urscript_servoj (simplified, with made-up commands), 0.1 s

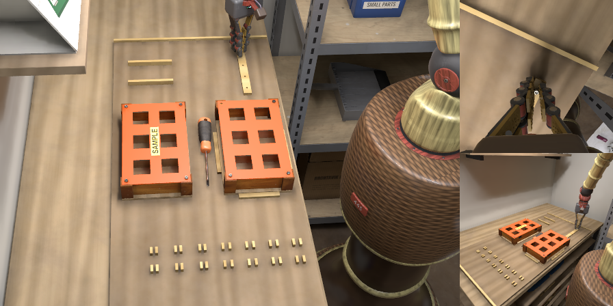R joints 72 26 32 85 1 37 14, 219 -562 46, 0 1 -100, -100 -6 0, 8. Torso joints 296. Base. Camera 978 623 1208, -35 -55 -75, -87 48 5
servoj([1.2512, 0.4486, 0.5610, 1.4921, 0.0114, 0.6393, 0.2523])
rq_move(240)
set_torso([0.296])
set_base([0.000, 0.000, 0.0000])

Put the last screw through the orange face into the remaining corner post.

servoj([1.2374, 0.4014, 0.5488, 1.5176, 0.0093, 0.6738, 0.1764])
rq_move(255)
set_base([0.000, 0.000, 0.0001])
